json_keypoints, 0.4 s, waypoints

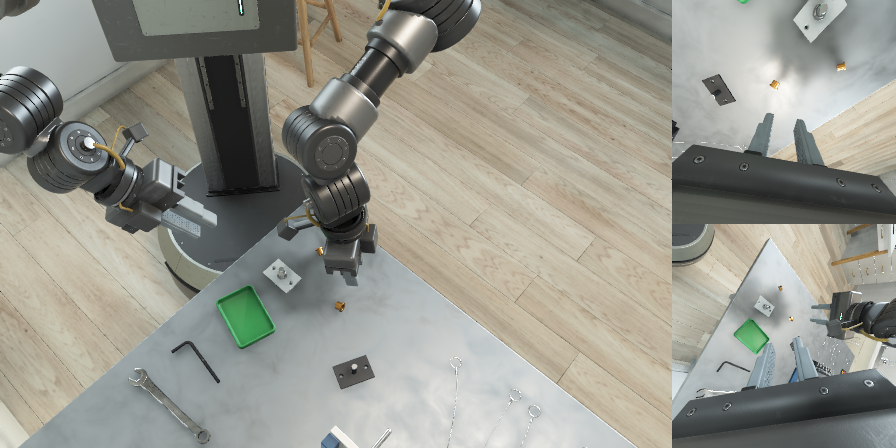R 564 -2 220, 5 64 -76, -4 77 64, 26. L 600 226 102, 7 16 -98, -95 31 -2, 30. Camera 1049 122 959, -53 8 -84, 12 99 2
{"right": {"points": [557.9, -79.6, 311.6, 564.5, -20.0, 205.1, 562.6, 15.1, 234.5]}, "left": {"points": [590.9, 207.2, 219.8, 576.3, 233.8, 101.0, 623.5, 218.6, 102.2]}}

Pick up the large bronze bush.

{"right": {"points": [560.2, -84.6, 292.8, 559.6, -8.2, 197.5, 584.0, 16.0, 227.8]}, "left": {"points": [603.0, 188.8, 190.3, 595.6, 221.3, 72.4, 636.7, 193.6, 72.6]}}
